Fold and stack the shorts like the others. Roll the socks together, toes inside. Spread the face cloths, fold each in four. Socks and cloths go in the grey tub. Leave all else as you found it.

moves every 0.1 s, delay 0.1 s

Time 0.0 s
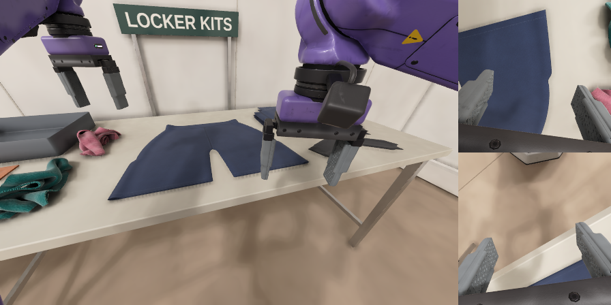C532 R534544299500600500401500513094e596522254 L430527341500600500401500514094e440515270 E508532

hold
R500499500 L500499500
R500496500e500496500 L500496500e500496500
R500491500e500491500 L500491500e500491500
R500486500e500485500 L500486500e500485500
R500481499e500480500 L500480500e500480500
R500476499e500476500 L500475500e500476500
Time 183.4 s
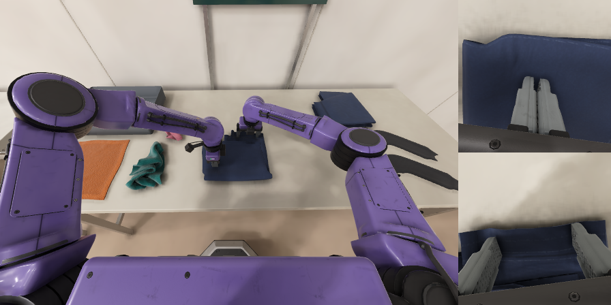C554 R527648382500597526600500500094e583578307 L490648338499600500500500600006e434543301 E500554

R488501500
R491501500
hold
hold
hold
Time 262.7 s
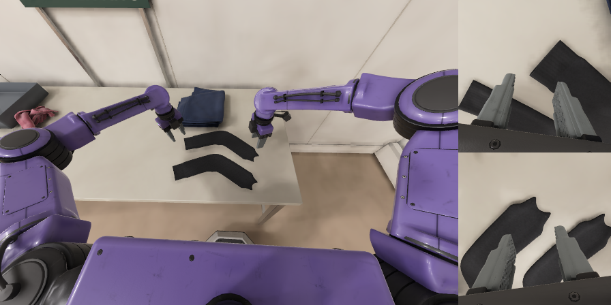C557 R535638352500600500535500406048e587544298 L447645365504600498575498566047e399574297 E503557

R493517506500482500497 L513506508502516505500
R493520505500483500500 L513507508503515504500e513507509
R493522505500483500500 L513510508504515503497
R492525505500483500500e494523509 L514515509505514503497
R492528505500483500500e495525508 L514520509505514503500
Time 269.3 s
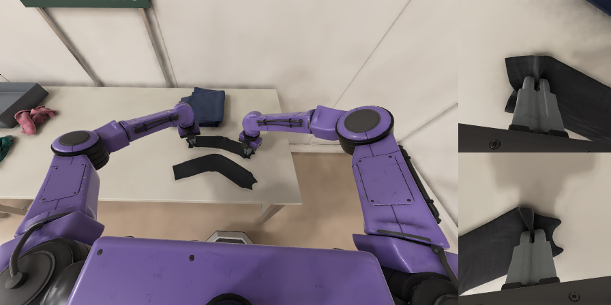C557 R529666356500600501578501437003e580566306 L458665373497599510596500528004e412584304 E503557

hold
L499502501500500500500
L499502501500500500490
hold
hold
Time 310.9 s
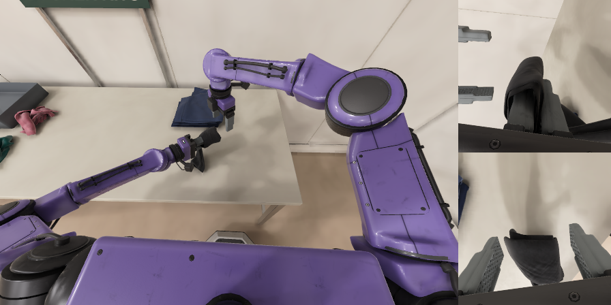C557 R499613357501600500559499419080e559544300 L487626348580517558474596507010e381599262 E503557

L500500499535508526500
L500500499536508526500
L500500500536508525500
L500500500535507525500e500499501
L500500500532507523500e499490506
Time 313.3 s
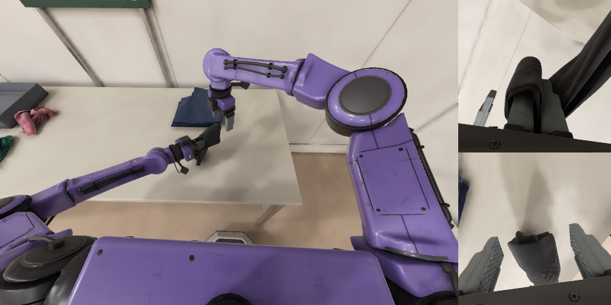C557 R499613357501600500559499419080e559544300 L487626348580517558439520577010e380596264 E503557

L500500500527506520500
L500499500531506522500
L500499500533507524500
L500499500534507524500
L500500500534507525500
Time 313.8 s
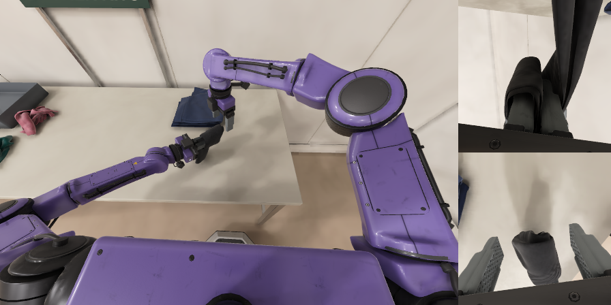C557 R499613357501600500559499419080e559544300 L487626348580517558449469580010e381598263 E503557

L500500500534507525500
L500500500534507525500
L500499500534508524500
L500500500534508524500
L500500500534508524500
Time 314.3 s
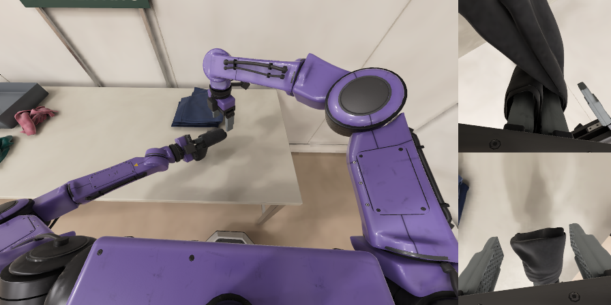C557 R499613357501600500559500419080e559544300 L487626348580517558480417553010e381598263 E503557

L500500500534507525500
L500500500534507524500
L501500500531506523500
L501500500528506520500
L500500500522505516500
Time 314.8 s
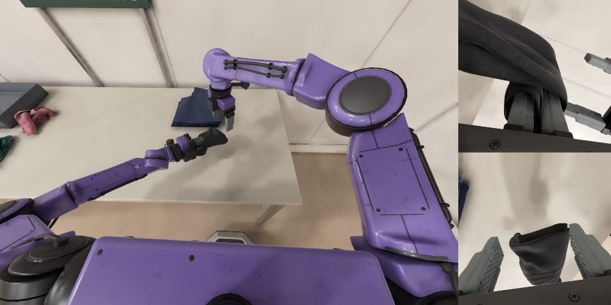C557 R499613357501600500559500419080e559544300 L487627348580518558511402515010e381599263 E503557

L500499500517504512500
L500499500510502507500
hold
hold
hold
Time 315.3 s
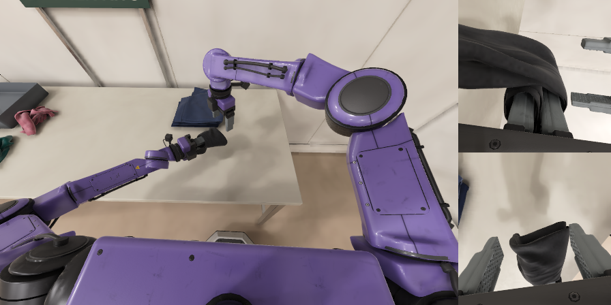C557 R499613357501600500559500419080e559544300 L487626348580517558521402500010e381599263 E503557

hold
hold
hold
hold
hold
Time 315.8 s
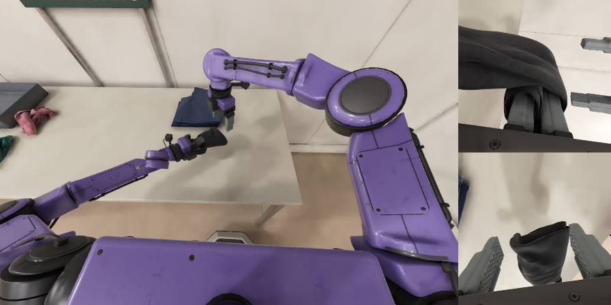C557 R499613357501600500559499419080e559544300 L487626348580517558521402500010e381599263 E503557

hold
hold
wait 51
L500500500504501503500
L500500500509502506500
L500500500515503511500
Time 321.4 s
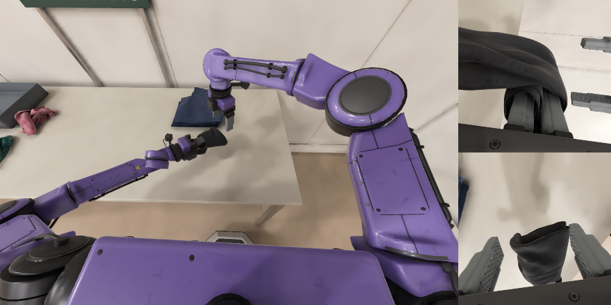C557 R499613357501600500559500419080e559544300 L487626348580517558524403496010e381599263 E503557

L500500499521505515500
L500500499526506519500
L500500499530507522500
L500500500533507523500
L500500500534507524500
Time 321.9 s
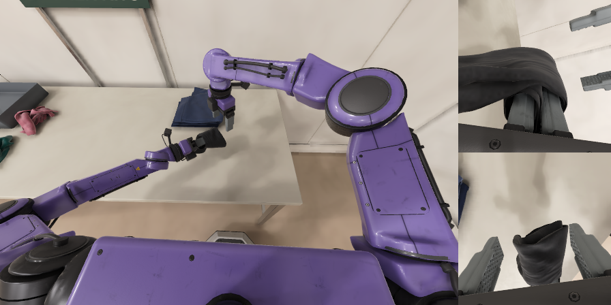C557 R499613357501600500559499419080e559544300 L487626348580517558548423457010e381598263 E503557

L500500500534507524500
L500499500534507524500
L500500500533507524500
L501500500533507524500
L501500500533507525500
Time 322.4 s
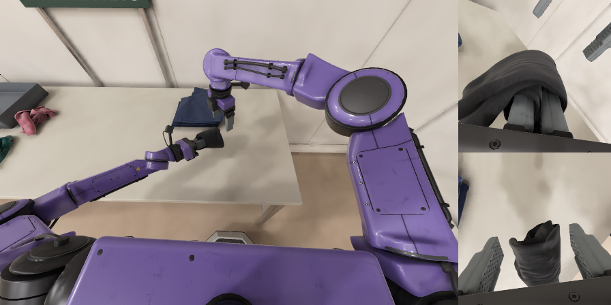C557 R499613357501600500559499419080e559544300 L487627348580517558560471426010e381599262 E503557

L500500500534508525500
L500499500534508525500
L500500500534508524500
L500500500531507522500
L500500499528506520500
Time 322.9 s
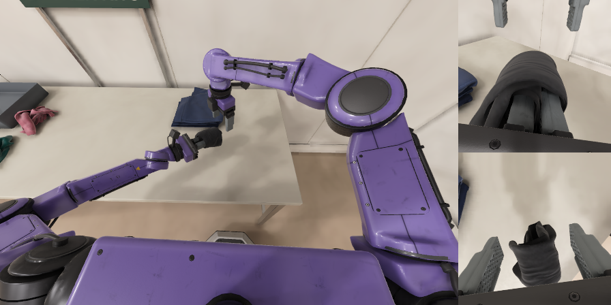C557 R499613357501600500559499419080e559544300 L487627348580517558554524419010e381598263 E503557

L500500500522505516500
L500500499517503512500
L500499500510502507500
hold
hold
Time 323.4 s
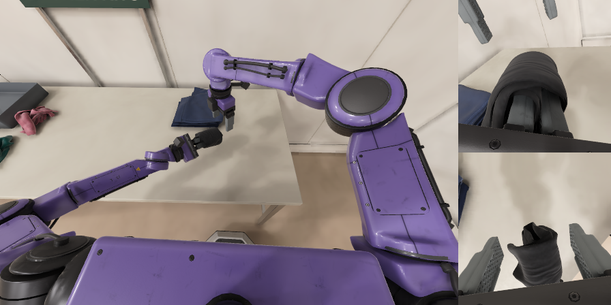C557 R499613357501600500559499419080e559544300 L487626348580517558544549425010e381599262 E503557

hold
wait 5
R495501498500500500505
R489503495500500500509
R483505493
R481507492500500501505
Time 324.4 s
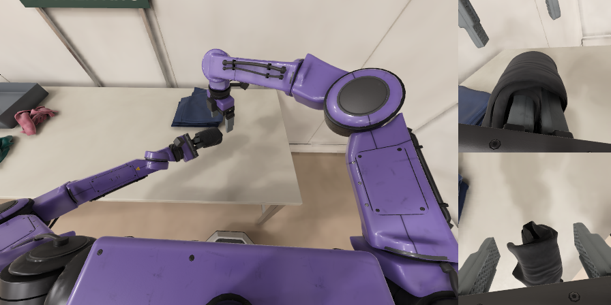C557 R497614356501600500559499419089e557544300 L487626348580517558544549425010e381598263 E503557

R482509492
R486510493
R491514495
R494517497
R497522498
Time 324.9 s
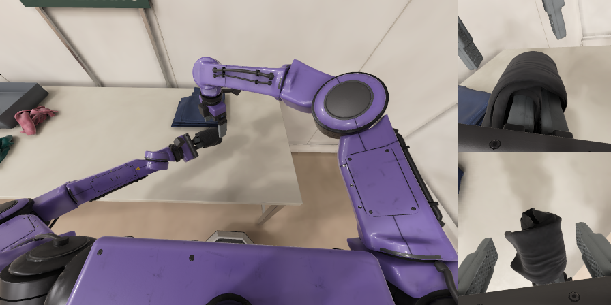C557 R491618353500600500559500419094e554546300 L487626348580517558544549425010e381598263 E503557

R498526498
R499528498
R499528498
R499524498
R499520499
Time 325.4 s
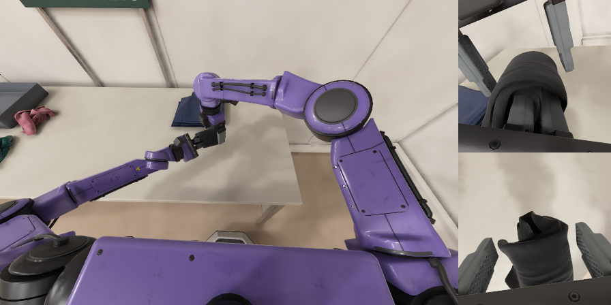C557 R490629352500600500559500419094e552551302 L487626348580517558544549425010e381598263 E503557

R500513499
R500506500
hold
hold
R500500500501500500497
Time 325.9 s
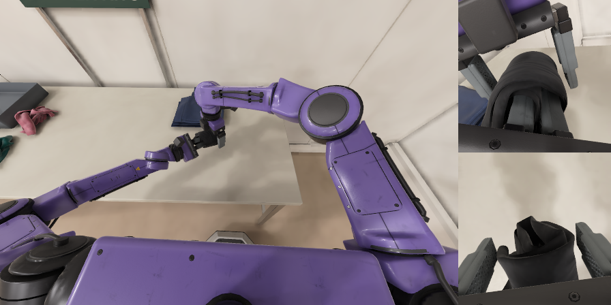C557 R490633352500600500559500419094e552552302 L487626348580517558544549425010e381598263 E503557

hold
R501500499500500500497
hold
R501499499500500500497
hold
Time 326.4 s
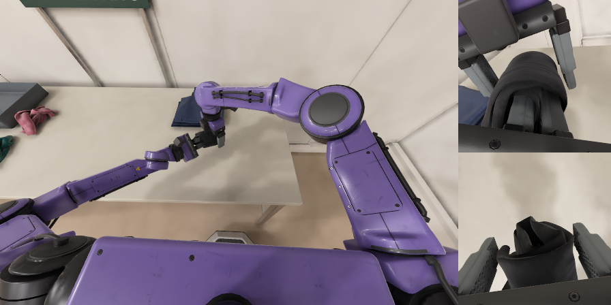C557 R490633352500600500559500419085e552552302 L487626348580517558544549425010e381598263 E503557

R501499499500500500497
R501500499
R501500499500500500497
R501500499
R501500498500500500497
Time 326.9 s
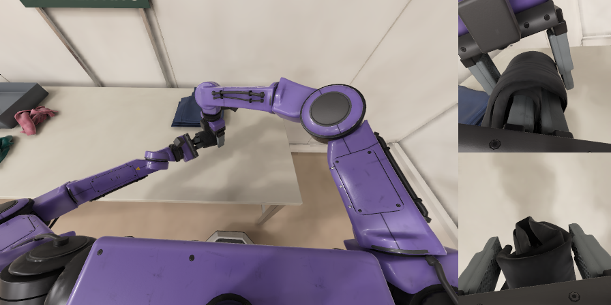C557 R490633352500600500559500419079e553551302 L487626348580517558544549425010e381598263 E503557

hold
R501500498500500500497
hold
R501500499500500500497
hold
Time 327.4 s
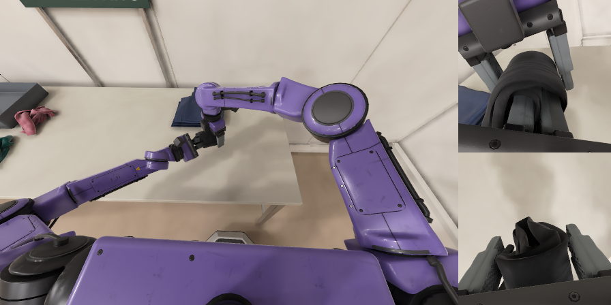C557 R491633351500600500559500419070e553551302 L487626348580517558544549425010e381598263 E503557

R500499500500500500497
R500499500
R500499500500500500497
R501500499
R501500499500500500497
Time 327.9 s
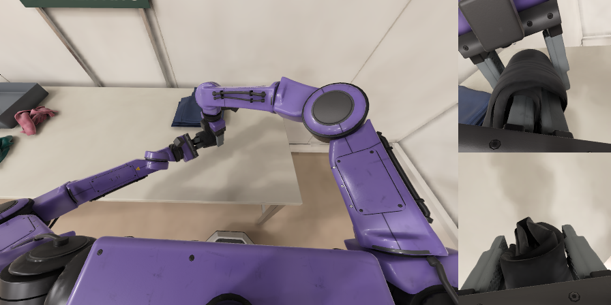C557 R491633351500600500559500419061e553551302 L487626348580517558544549425010e381598263 E503557

Re502502501
R500500500500500500497
hold
R500500500500500500497
hold
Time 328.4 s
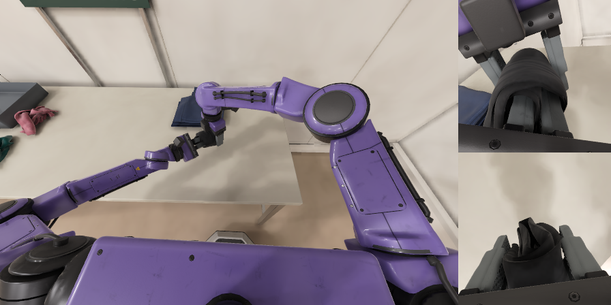C557 R491632351500600500559500419055e554551302 L487626348580517558544549425010e381598263 E503557

R500500500500500500497
hold
R500500500500500500497
hold
R500500499500500500497
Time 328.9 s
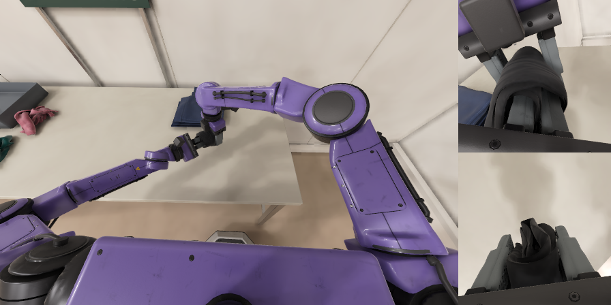C557 R491633351500600500559500419049e554551302 L487626348580517558544549425010e381598263 E503557

hold
R500499499500500500497
hold
R500500500500500500497
hold
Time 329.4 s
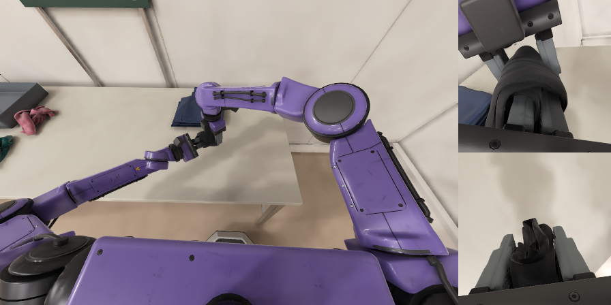C557 R491632351500600500559500419042e554551302 L487626348580517558544549425010e381598263 E503557

R500500500500500500497
hold
R500500499500500500497
hold
R500500499500500500497
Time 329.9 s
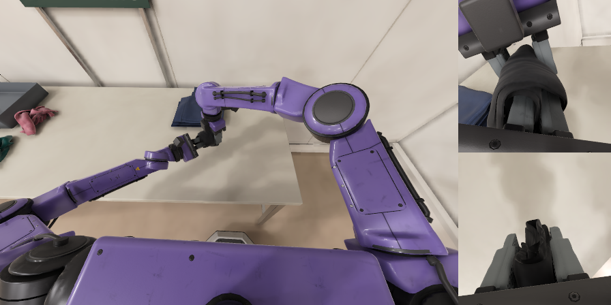C557 R491633351500600500559500419037e554551302 L487626348580517558544549425010e381598262 E503557

hold
R500499499500500500497
hold
R500500498500500500497
hold
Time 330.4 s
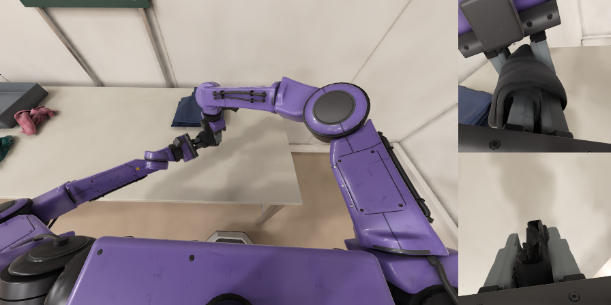C557 R491632351500600501558501419031e554551302 L487626348580517558544549425010e381598262 E503557

R500500498499499500497
L501500501
R500500499499499500497
hold
R499500498500500500500
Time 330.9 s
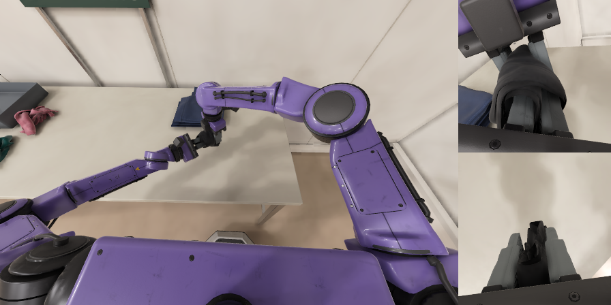C557 R491633351500600500558500419028e554551302 L487626348580517558544549425010e381598262 E503557

hold
hold
hold
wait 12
L501500501501500500510
L501500501501500500507
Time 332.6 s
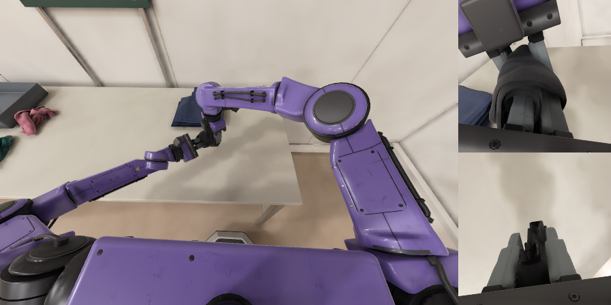C557 R491632351500600501558500419028e554551302 L487626347580517558544549425018e381598262 E503557

hold
R499500498500499500497
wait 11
R500500499
R502500500
R504501501
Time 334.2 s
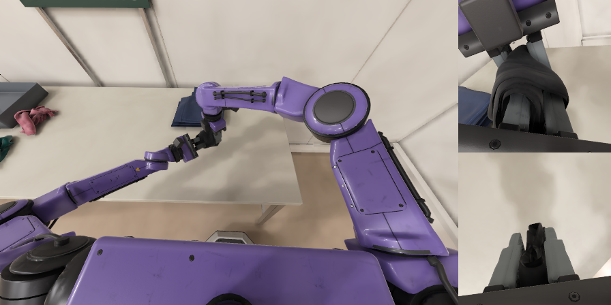C557 R491632352500600501558500419026e554551302 L487626347580517558544550425016e381599262 E503557

R505501502500500500497
R507502504
R507502505500500500497
R508502505
R508501505500500500497
